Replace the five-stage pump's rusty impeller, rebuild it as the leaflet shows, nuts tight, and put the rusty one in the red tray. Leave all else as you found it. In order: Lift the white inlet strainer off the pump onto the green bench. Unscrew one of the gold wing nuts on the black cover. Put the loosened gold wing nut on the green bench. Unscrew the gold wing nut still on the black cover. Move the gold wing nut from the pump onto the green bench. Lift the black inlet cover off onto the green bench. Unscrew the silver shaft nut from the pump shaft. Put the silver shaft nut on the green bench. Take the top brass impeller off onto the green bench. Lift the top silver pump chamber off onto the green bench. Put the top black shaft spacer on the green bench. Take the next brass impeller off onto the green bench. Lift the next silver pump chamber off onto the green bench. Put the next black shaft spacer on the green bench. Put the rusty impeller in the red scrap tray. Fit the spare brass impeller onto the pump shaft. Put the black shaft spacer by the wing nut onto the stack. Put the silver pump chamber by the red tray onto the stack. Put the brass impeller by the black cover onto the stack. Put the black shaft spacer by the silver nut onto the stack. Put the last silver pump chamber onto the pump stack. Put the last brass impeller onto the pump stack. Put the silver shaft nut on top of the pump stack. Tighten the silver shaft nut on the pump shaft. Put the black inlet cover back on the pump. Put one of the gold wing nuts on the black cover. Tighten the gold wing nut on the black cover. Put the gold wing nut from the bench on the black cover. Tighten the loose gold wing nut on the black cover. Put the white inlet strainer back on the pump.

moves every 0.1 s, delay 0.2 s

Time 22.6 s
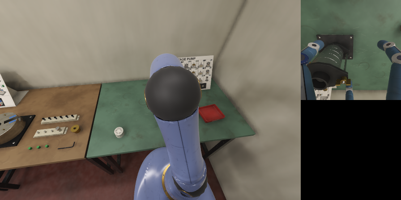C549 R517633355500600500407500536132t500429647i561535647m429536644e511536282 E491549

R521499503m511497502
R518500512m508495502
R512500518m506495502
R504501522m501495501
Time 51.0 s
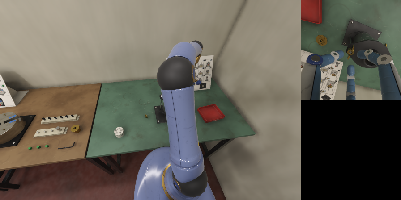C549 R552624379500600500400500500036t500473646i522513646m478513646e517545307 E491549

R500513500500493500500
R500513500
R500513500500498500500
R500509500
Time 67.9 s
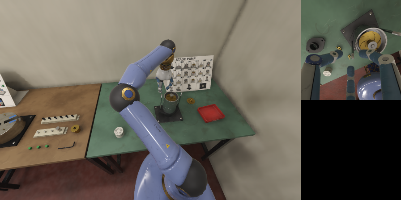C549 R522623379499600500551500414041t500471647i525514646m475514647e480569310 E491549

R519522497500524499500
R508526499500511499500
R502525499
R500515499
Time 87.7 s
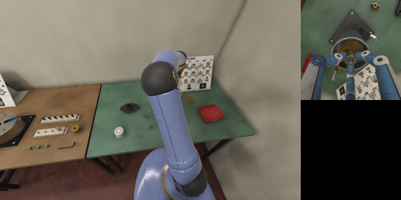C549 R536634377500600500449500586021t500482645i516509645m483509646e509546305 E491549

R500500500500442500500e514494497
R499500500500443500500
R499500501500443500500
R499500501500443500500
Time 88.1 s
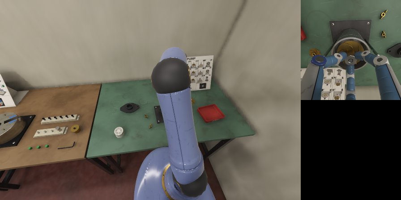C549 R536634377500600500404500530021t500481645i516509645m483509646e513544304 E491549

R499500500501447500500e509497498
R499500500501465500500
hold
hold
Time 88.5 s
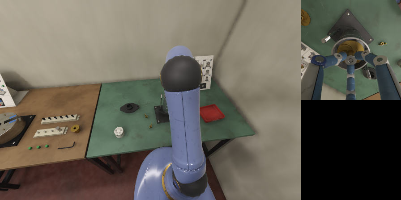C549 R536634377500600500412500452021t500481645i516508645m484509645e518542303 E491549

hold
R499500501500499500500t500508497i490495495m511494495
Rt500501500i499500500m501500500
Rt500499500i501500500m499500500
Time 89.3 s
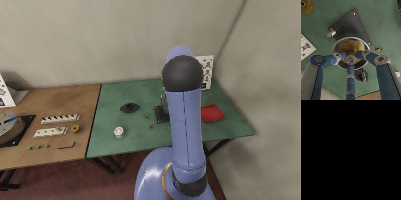C549 R536634377500600500420500440025t500479646i519509646m482510646e519542303 E491549

R500500500499546500500t500498500
R500500500499555500500i502502500m498501500
R501500500500557500500t500499500i502502500m498501500e486505502
R500500500500557500500t500498501m498501501
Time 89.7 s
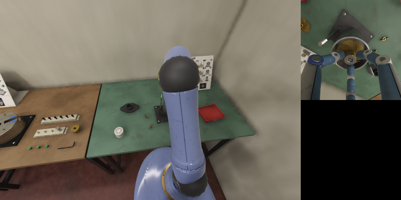C549 R535634377500600500401500483031t500476646i520511646m480511646e517543303 E491549

R500499500500557500500i502501501m498502501
R501500500500557500500e484506503
R500500500500557501500t500499500i501501500
R499500500500556501500
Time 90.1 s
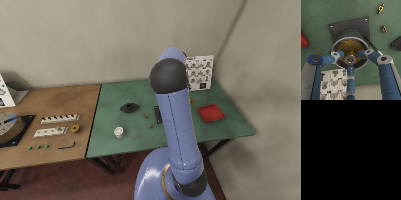C549 R536634377500600500428500569036t500474646i523513647m477513646e510545304 E491549

R501500500500557500500e482510504
R501500500500557500500
R500500500500557500500
R500500500500556500500e481513505
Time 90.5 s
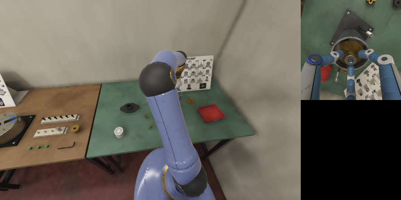C549 R536634377500600500492500600037t500473646i523513646m477513647e505548305 E491549

R501500500500557500500
R500500500500557501500e481516506
R501499500500557501500
R500499500500556500500
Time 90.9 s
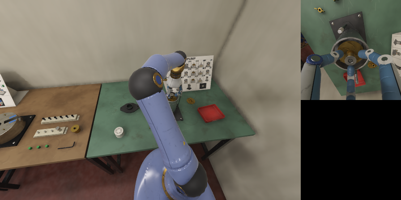C549 R536634377500600500575500566037t500473646i523513646m477514647e495555308 E491549

R500500500500557500500e483517506
R500500500500557500500
R501500500500557500500
R501500500501557500500e486519507
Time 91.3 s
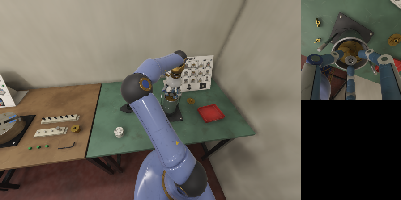C549 R535634377500600500600500490037t500473646i523513646m477514647e489562311 E491549

R500500500501557500500
R500500500500557501500e489520508
R500500500500556501500
R501500500500556501500
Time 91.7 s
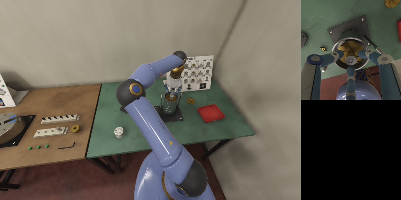C549 R535634377500600500568500427037t500473646i523513646m477514647e485568313 E491549

R500500500500553501500e493518507
R500500500500534500500
R500500500500513500500
hold
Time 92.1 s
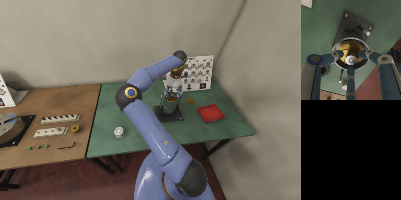C549 R536634377500600500498500400037t500473646i523513646m477514647e481575316 E491549

hold
Rt500502500i498499500m502498500
Rt500508500i494496500m507496500
Rt500511500i490494500m510494500
Rt500511500i490494500m510494500
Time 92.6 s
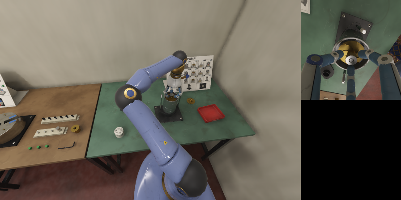C549 R536634377500600500494500400037t500474646i523513646m477513647e481576316 E491549

Rt500501499i498499499m503498498
Rt500506495i490494493m511493492
Rt500514491i482490487m520489486
Rt500516491i479488486m522488486
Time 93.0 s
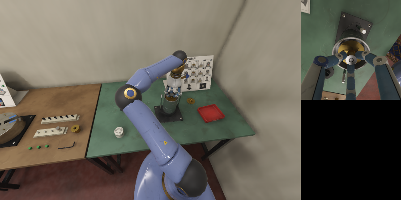C549 R536634377500600500494500400023t500481648i517510648m483510648e481576316 E491549

R500499500500496500500i480489488m521488487
R500499500500477500500t500514493
R500499500500456499500
R500499500500445499500i481488488e507484493
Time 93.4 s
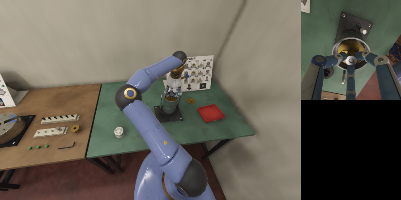C549 R535634377500600500496500400021t500482645i516510645m484509646e481576316 E491549

R500499500500443499500
R500499500500443500500
R500499500500443500500e511481493
R500499500500442499500i482487489m522490488
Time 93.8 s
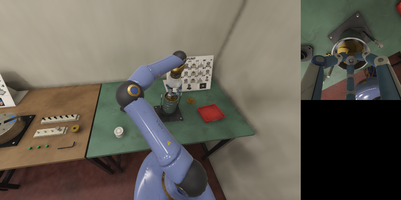C549 R535634377500600500562500422021t500482645i516510645m483508646e484569313 E491549

R500499500500443499500
R501499500500443500500e514483494
R501499501500443500500
R500499501500443500500
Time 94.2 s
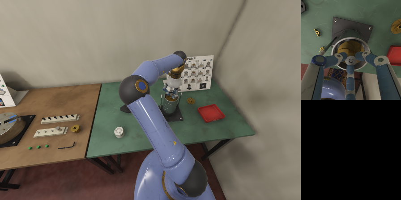C549 R535634377500600500600500493021t500482645i516510645m483509646e489561310 E491549

R500500500500442500500e517484494
R500500500500442499500
R500500501500443499500
R500500501500443500500t500515493m522491488e518487495
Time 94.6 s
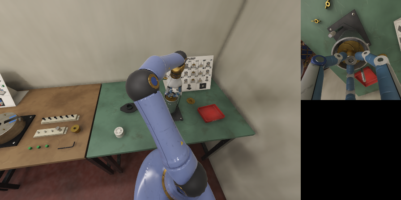C549 R535634377500600500573500569021t500482645i516509645m483508646e495554308 E491549

R500500501500443500500
R499500500500443500500
R499500500500442500500e517491496
R499500500500442500500
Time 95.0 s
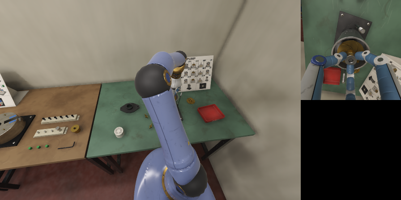C549 R536634377500600500498500600021t500482645i516509645m484508646e503549306 E491549

R499500500500443500500
R499500500500443500500
R499500500500442500500e512495499
R499500500500443500500
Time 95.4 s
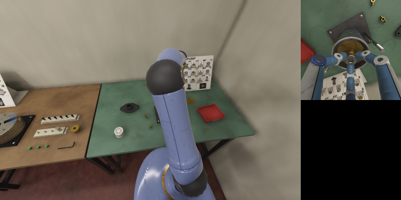C549 R536634377500600500425500566021t500482645i516509645m484508646e510545304 E491549

R499500500500443499500
R499500500500443500500
R499500500500446500500
R499500500500465500500
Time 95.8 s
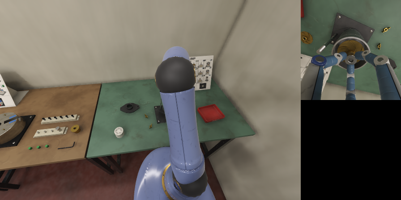C549 R536634377500600500402500479021t500481645i517509645m484508646e517543303 E491549

hold
hold
Rt500516492i481488488m519491489
Rt500512494i485491491m515493492
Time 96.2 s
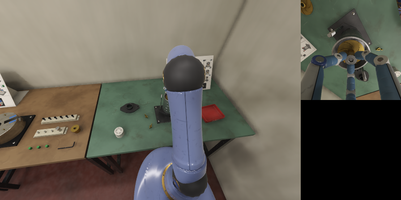C549 R536634377500600500419500441021t500481645i517508645m485509646e520542303 E491549

R499501500500499500500t500504499i495497498m505498498
Rt500499500i500501500m499500500
R500501499500499500500t500499500i501501500m499501500
Rt500499500i501501500m499501500
R500500500500504500500t500498500i501501500m498501500
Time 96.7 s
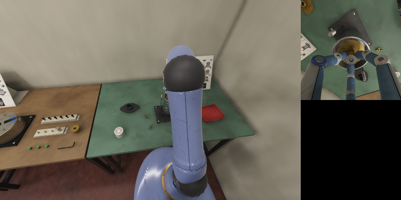C549 R535634377500600500420500440023t500480646i518509646m484509646e520542303 E491549

R500500500500510500500t500496500i503502500m495503500e495502501
R500500500500528501500t500494500i504503500m495503500
R500500500500546501500t500496500
R501499500500555500500i502502501m497502501e487504502
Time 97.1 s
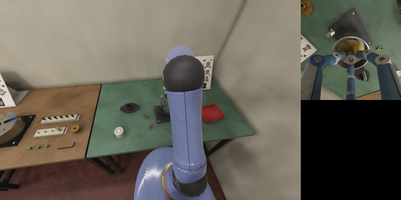C549 R536634377500600500417500445028t500477646i520510646m482510646e519542303 E491549

R500500500499557500500
R499500500499557500500
R501500500500557500500e485506502
R501500500500557500500
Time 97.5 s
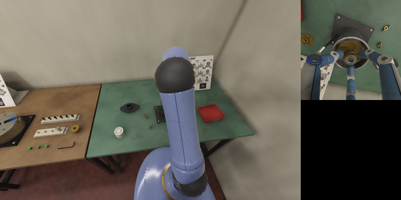C549 R536634377500600500403500525037t500473646i524513647m477513647e513544304 E491549

R500499500500557500500
R500500500500557500500e483508503
R500500500500556501500
R500500500500556501500e482510504
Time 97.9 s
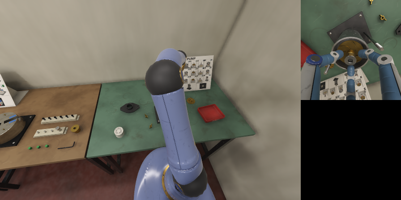C549 R536634377500600500444500583037t500473646i524513647m477513647e508546304 E491549

R501500500500557500500
R501500500500557500500
R500500500500557500500e481514505
R500500500500557500500
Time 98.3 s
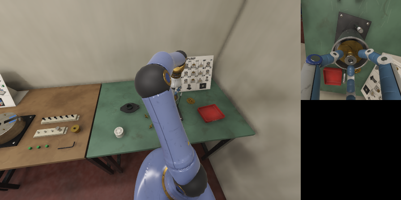C549 R535634377500600500522500598037t500473646i524513647m477513647e501550306 E491549

R500500500500556500500e481516506
R501499500501557500500
R501500500501557500500e484518507
R500500500500557501500
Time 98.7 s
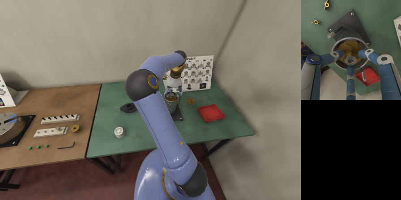C549 R535634377500600500587500550037t500473646i524513647m477513647e493556309 E491549

R500500500500556501500
R501500500500556500500e487519508
R501500500500557500500
R500500500500557500500e488521508
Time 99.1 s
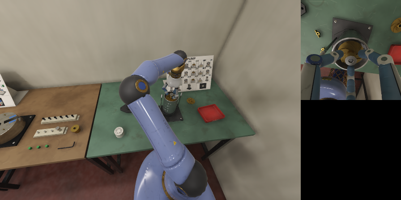C549 R536634377500600500592500461037t500473646i524513647m477513647e486565312 E491549

R500500500500557501500
R500500500501557501500
R500500500500553500500e492518507
R500500500500534500500
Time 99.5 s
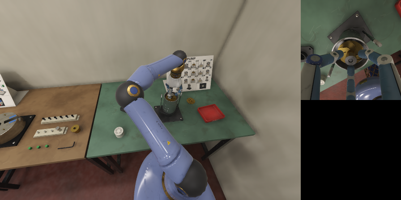C549 R536634377500600500543500410037t500473646i523513647m477513647e483572314 E491549

R500500500
hold
hold
Rt500502501i497499500m503498500
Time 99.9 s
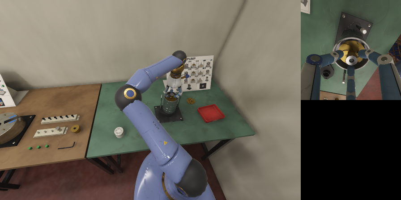C549 R536634377500600500493500400037t500473646i523513647m477513647e481577316 E491549

Rt500507501i492496500m508496500
Rt500512500i489494500m511494500
Rt500508500i494497500m505497500
Rt500504497i494496496m507496496
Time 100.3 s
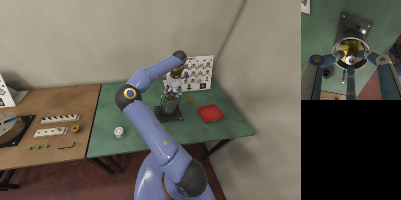C549 R536634377500600500494500400028t500477647i519511647m481511647e481576316 E491549

Rt500510494i485492490m515491490
Rt500516491i478487485m523487485
Rt500516492
R500499501500497500500m521488487
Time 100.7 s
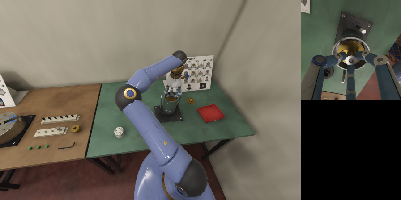C549 R535634377500600500494500400021t500482646i517509646m484509646e481576316 E491549

R500499501500479500500i478489487
R500498500500459500500e506487495
R500498500500448499500
R500499500500445499500
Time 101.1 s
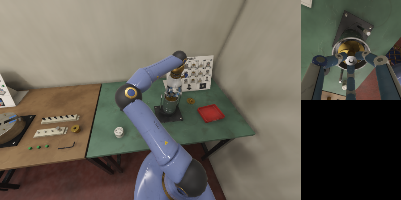C549 R535634377500600500513500401021t500483645i516510646m484509646e481575316 E491549

R500499500500445500500m523489486e509482494
R500499500500446500500
R500499500500446499500
R501499500500446499500i480487487m523490486e512483493
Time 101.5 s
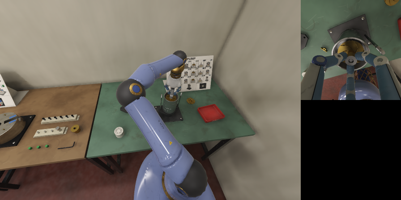C549 R535634377500600500580500440020t500483646i516510646m483509646e484568313 E491549

R501499500500446500500
R501499500500446500500
R501499500500446500500e514484494
R500499501500446499500
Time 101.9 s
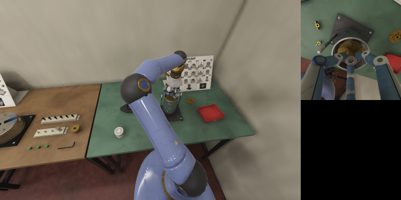C549 R536634377500600500599500513020t500482646i516509646m483509646e490561310 E491549

R500499501500446499500
R500499500500446500500e517486494
R500499501500446500500i480488488m524491487
R500500501500446500500
